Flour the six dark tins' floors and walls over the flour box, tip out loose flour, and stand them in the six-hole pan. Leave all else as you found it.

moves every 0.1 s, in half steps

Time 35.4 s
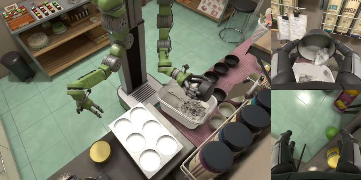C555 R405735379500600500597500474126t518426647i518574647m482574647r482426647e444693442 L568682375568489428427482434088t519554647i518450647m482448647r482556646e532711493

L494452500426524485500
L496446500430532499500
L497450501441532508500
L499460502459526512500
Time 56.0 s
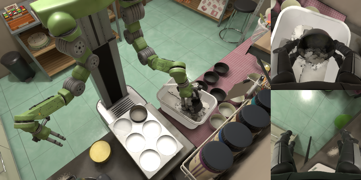C555 R353735337500600500597500474126t518426647i518574647m482574647r482426647e391693401 L562718376538587469457487411088t519554647i518449647m482447647r482555646e500696456

L510424497456430539500
L507436498456434531500
L506452500468450522500
L504474500482474513500
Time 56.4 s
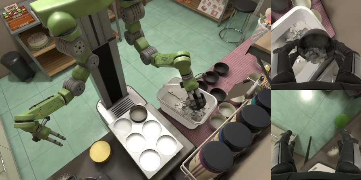C555 R352735338500600500597500474126t518426647i518574647m482574647r482426647e391693401 L563706375535585461502457410088t519554647i518449647m482447647r482555646e504693454

hold
hold
hold
hold
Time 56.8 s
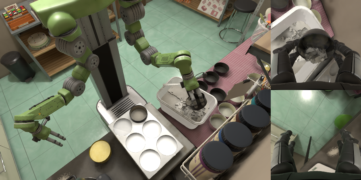C555 R353735338500600500597500474126t518426647i518574647m482574647r482426647e391693401 L563706375534585460504457410088t519554647i518449647m482447647r482555646e504693453

hold
hold
hold
hold
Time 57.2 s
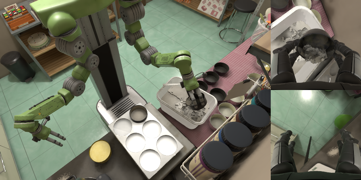C555 R353735338500600500597500474126t518426647i518574647m482574647r482426647e391693401 L563706375534585460504457410089t519554647i518449647m482447647r482555646e504693453

hold
L502498505485478499500
L505500508470454500500
L511504511451432501500
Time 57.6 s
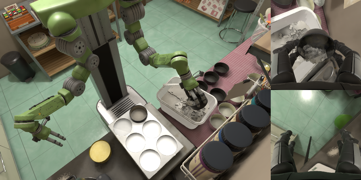C555 R353735338500600500597500474126t518426647i518574647m482574647r482426647e391693401 L564706375544579457523444420088t519554647i518449647m482447647r482555646e502697456

L513504511436416500500
L513504511427410496500
L514502509424410497500
L511502504427418513500
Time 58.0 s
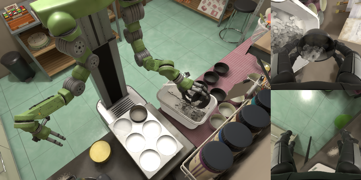C555 R352735338500600500597500474126t518426647i518574647m482574647r482426647e391693401 L568706377572556460556418486089t519554647i518449647m482447647r482554646e493707463

L510498502428428533500
L509498499438436558500
L506494496445440578500
L503490493454438583500
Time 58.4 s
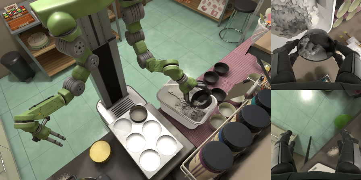C555 R353735338500600500597500474126t518426647i518574647m482574647r482426647e391693401 L569706376562571466576457549089t519554647i518449647m482447647r482555646e498705456

L503490493462430580500
L500488494461416564500
L496486494460404545500
L493486495456402531500
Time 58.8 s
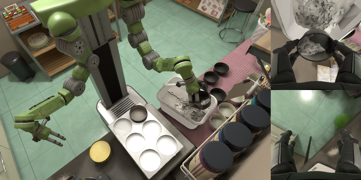C555 R353735337500600500597500474126t518426647i518574647m482574647r482426647e391693401 L569705374546585476537507593088t519554647i518449647m482447647r482555646e507696445

L495486496451406516500
L494486500441426491500
L492488504432448464500
L492490505427466443500
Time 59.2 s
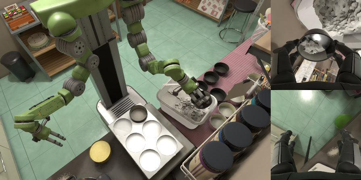C555 R353735337500600500597500474126t518426647i518574647m482574647r482426647e391693401 L568702374564571470495543590088t519554647i518449647m482447647r482554646e501703448

L490486503433478428500
L490484498471496419500
L491482495514508411500
L495476492550506408500
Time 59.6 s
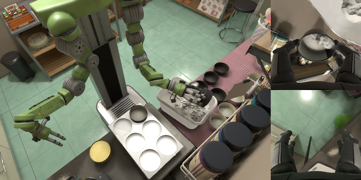C555 R352735338500600500597500474126t518426647i518574647m482574647r482426647e391693401 L567697373592512462526553581089t519554647i518449647m482447647r482555646e489715465

L497474490572500411500
L498482495589496429500
L500498500599490445500
L503518503608490462500
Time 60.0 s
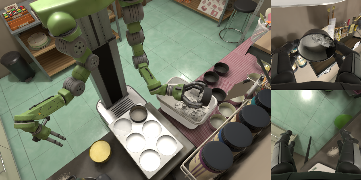C555 R353735338500600500597500474126t518426647i518574647m482574647r482426647e391693401 L567694372593490465532476591089t519554647i518449647m482447647r482554646e488716466

L505536504614490474500
L507546505615490483500
L505546504616494488500
L503538503616504488500
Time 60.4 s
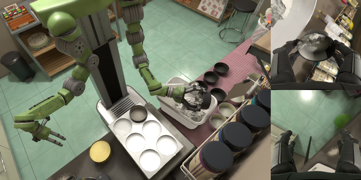C555 R353735338500600500597500474126t518426647i518574647m482574647r482426647e391693401 L568704372595508468521411541088t519554647i518449647m482447647r482554646e488715465

L501526503616514488500
L499514502616522486500
L499506502615526483500
L500500500616528481500
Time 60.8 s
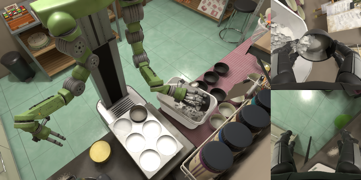C555 R353735338500600500597500474126t518426647i518574647m482574647r482426647e391693401 L568708372591525467509410457088t519554647i518449647m482447647r482554646e489712464

L498498499614530481500
L498498499612530480500
L498500499613530478500
L498500499614530476500
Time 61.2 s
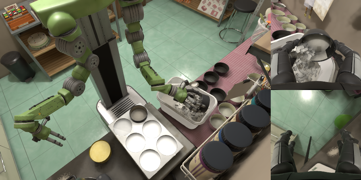C555 R353735338500600500597500474126t518426647i518574647m482574647r482426647e391693401 L568708371589536474483473405088t519554647i518449647m482447647r482554646e490708459

L496498499612532474500
L496496499610532473500
L498494499611530471500
L498490499610530469500
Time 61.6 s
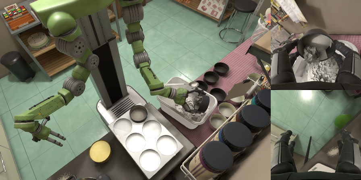C555 R353735338500600500597500474126t518426647i518574647m482574647r482426647e391693401 L567708371592536482466545417088t519554647i518449647m482447647r482554646e490703455

L498490499611530467500
L497492501610530464500
L497496501608528463500
L497494503606528461500
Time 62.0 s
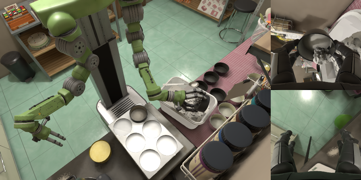C555 R353735338500600500597500474126t518426647i518574647m482574647r482426647e391693401 L567706370597521486478597496088t519554647i518449647m482447647r482554646e489701454

L499484504606526456500
L500466506606524452500
L500450506597520451500
L501460509564514466500
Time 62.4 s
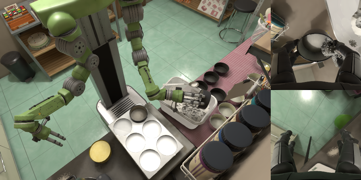C555 R353735338500600500597500474126t518426647i518574647m482574647r482426647e391693401 L567698371597501478514576564088t519554647i518449647m482447647r482554646e488701459

L502480511522504491500
L505506515471490527500
L507522515428480554500
L506522513406474557500
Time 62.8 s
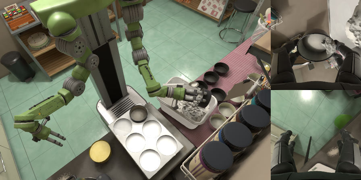C555 R353735338500600500597500474126t518426647i518574647m482574647r482426647e391693401 L568700373597518483490591540088t519554647i518449647m482447647r482554646e488700459

L506514513398468549500
L506506513395466542500
L503504514392466537500
L503498514392466532500
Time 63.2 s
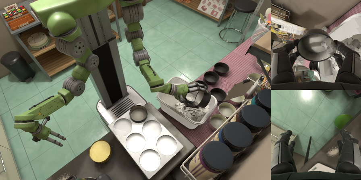C555 R353735338500600500597500474126t518426647i518574647m482574647r482426647e391693401 L568703376592535485462583460088t519554647i518449647m482447647r482554646e490700457

L503490514392466532500
L506472513393468528500
L504454512394472520500
L500440511398486492500
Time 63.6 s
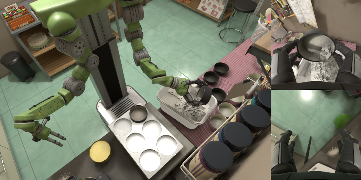C555 R353735338500600500597500474126t518426647i518574647m482574647r482426647e391693401 L569695377590535475466521408088t519554647i518449647m482447647r482554646e491703460

L497434507406498461500
L494438504417508443500
L493442502426514440500
L494446498432522447500
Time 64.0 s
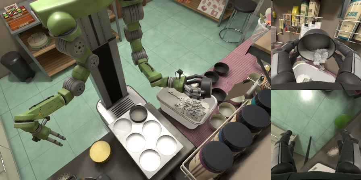C555 R352735338500600500597500474126t518426647i518574647m482574647r482426647e391693401 L568681378591481463460478411088t519554647i518449647m482447647r482554646e487712470

L497448497432530460500
L499452497437532474500
L498462499453528489500
L499474502470520495500
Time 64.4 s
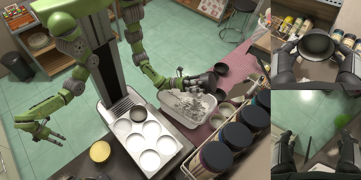C555 R353735337500600500597500474126t518426647i518574647m482574647r482426647e391693401 L568671377578453459439454436089t519554647i518449647m482447647r482554646e488716471

L499488504485510499500
hold
hold
hold
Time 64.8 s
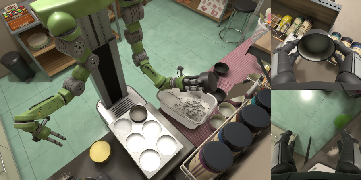C555 R353735338500600500597500474126t518426647i518574647m482574647r482426647e391693401 L568670377577451459437452439089t519554647i518449647m482447647r482554646e488716471

hold
L501498503
hold
L491498501500502506500
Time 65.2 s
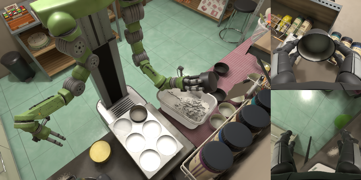C555 R353735338500600500597500474126t518426647i518574647m482574647r482426647e391693401 L568670377577452459437451439088t519554647i518449647m482447647r482554646e488716471

L475498497499506515500
L448496491500514528500
L422496486504520542500
L398494481507526556500
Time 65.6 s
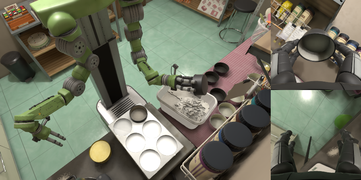C555 R353735338500600500597500474126t518426647i518574647m482574647r482426647e391693401 L555671374582472450445437445089t519554647i518449647m482447647r482554646e485714475

L384496474510530566500e487480501
L375502468514530571500
L373508468516528572500
L373510468519526573500
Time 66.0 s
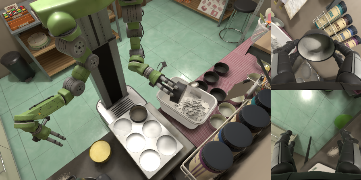C555 R353735338500600500597500474126t518426647i518574647m482574647r482426647e391693401 L528673367572519433471421446089t519554647i518449647m482447647r482554646e482709472

L375514468522522572500
L378518467525518569500
L380524468530514569500
L383532469535510566500
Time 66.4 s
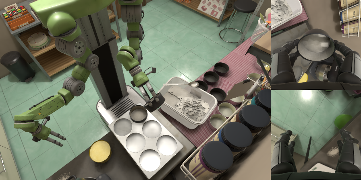C555 R353735338500600500597500474126t518426647i518574647m482574647r482426647e391693401 L500679360542562434503426432089t519554647i518449647m482447647r482554646e479698456

L386538468538508563500
L390546468542506558500
L397556468545504555500
L408570472549502551500
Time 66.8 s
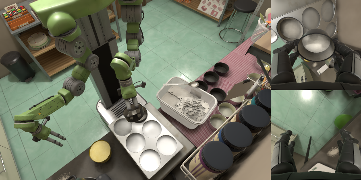C555 R353735338500600500597500474126t518426647i518574647m482574647r482426647e391693401 L475691353507591458524458413088t519554647i518449647m482447647r482554646e477684440

L420584474552500545500
L441586480549498535500e505470440
L461580485541498528500e506480449
L480562490527498519500e507492464
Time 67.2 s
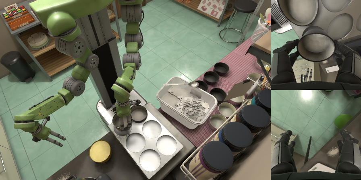C555 R353735337500600500597500474126t518426647i518574647m482574647r482426647e391693401 L461709350485598491529495405088t519554647i518449647m482447647r482554646e477678428

L494542498515498510500e505500481
L502520501
hold
hold
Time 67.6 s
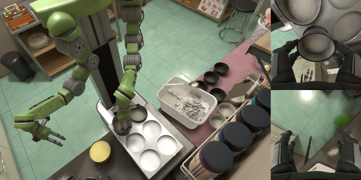C555 R353735338500600500597500474126t518426647i518574647m482574647r482426647e391693401 L461713350482598495530500405088t519554647i518449647m482447647r482554646e478678425

hold
hold
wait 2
L502498501
hold
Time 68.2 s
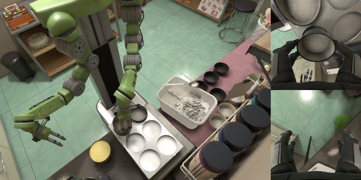C555 R353735338500600500597500474126t518426647i518574647m482574647r482426647e391693401 L461713349482598495530500405088t519554647i518449647m482447647r482554646e478678425

hold
hold
L498504506
L495512507
L493522506501498498500
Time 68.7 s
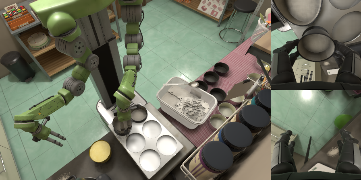C555 R353735338500600500597500474126t518426647i518574647m482574647r482426647e391693401 L461715350482598495530500405088t519554647i518449647m482447647r482554646e477679426

L493530506
L496532505
L499530504
L501524503
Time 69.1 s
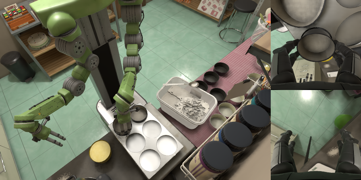C555 R353735338500600500597500474126t518426647i518574647m482574647r482426647e391693401 L460722350483598495531501405088t519554647i518449647m482447647r482554646e477683427

L500520504
L500514504
L501508503
L501502503
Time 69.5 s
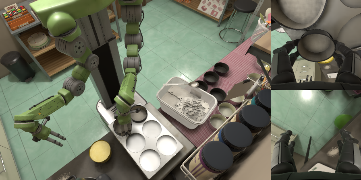C555 R353735338500600500597500474126t518426647i518574647m482574647r482426647e391693401 L460725350483598495531500405088t519554647i518449647m482447647r482554646e477685427

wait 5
L499498504
hold
hold
hold
L501500503t500491500i500515499m500515500r500483500
Lt500501500i500500501m500500501r500500501
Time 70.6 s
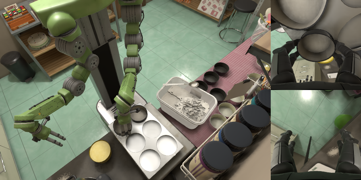C555 R353735338500600500597500474126t518426647i518574647m482574647r482426647e391693401 L460725350483598495531500405090t519554647i518448647m482446647r482555646e477685427

Li500499500m500499500r500501500
Lt500502500i500499500m500499500r500501500
L499498502t500502500i500499500m500499500r500501500
L499496502t500503500i500498500m500498500r500502500
L501494503t500507500i500490500m500492500r500508500
L500492504i500491500m500493500r500507500
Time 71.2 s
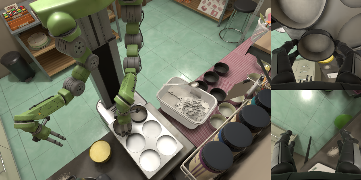C555 R353735338500600500597500474126t518426647i518574647m482574647r482426647e391693401 L460724350483598495531500405104t519561647i518441647m482440647r482562647e477684427

L500488504t500504500i500494500m500495500r500503500
L499478502
L501458503
L507438505500498500500t500501500i500498500m500499500r500501500
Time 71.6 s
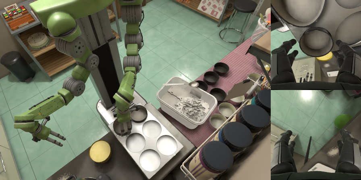C555 R353735338500600500597500474126t518426647i518574647m482574647r482426647e391693401 L460718350483598495531500405110t519563647i518438647m482437647r482563647e477682427

L523434513500492500500t500503500i500496500m500496500r500504500
L544438521499484502500
L572456531499474502500r500502500
L598474541499464502500
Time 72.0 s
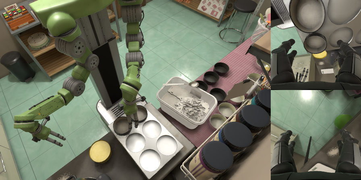C555 R352735337500600500597500474126t518426647i518574647m482574647r482426647e391693401 L469707354483598492542500409117t519566647i518434647m482433647r482567647e481677429

L617490548499458502500
L626496551499454502500
L632500554499452502500
L632500554499452502500
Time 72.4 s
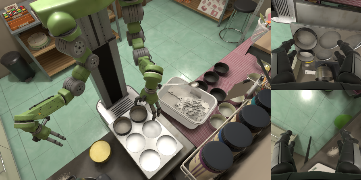C555 R353735338500600500597500474126t518426647i518574647m482574647r482426647e391693401 L498706365485598484572500431117t519566647i518434647m482433647r482567647e491681440

L630500553499452502500
L630500553500452500500
L630502553500452500500
L632502554498452499500
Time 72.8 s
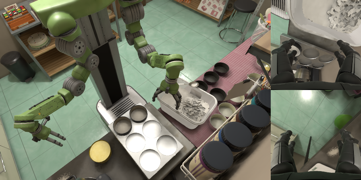C555 R353735338500600500597500474126t518426647i518574647m482574647r482426647e391693401 L523706374489597479590501457117t519566647i518434647m482433647r482567647e500683447

L630500553498452499500
L628500552498452499500
L629500555498452499500
L629500555496452499500
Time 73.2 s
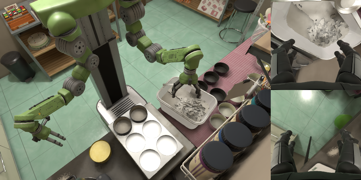C555 R353735338500600500597500474126t518426647i518574647m482574647r482426647e391693401 L554706386498597475600501495117t519566647i518434647m482433647r482567647e511686451

L628498552497452497500
L628498552499452497500
L628500552499452497500
L626502551497454497500
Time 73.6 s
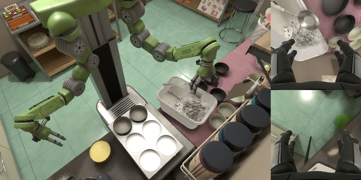C555 R353735338500600500597500474126t518426647i518574647m482574647r482426647e391693401 L582706397508596474595500530117t519566647i518434647m482433647r482567647e524686452

L623508548497454497500
L619520547497452497500
L604544541497452497500
L587566535498452495500
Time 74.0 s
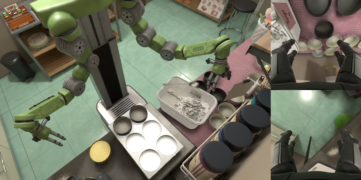C555 R353735338500600500597500474126t518426647i518574647m482574647r482426647e391693401 L607713406517596477579501561117t519566647i518434647m482433647r482567647e535687454

L563580526498456495500
L541582515498464495500
L522566508497474497500
L507546503499484497500
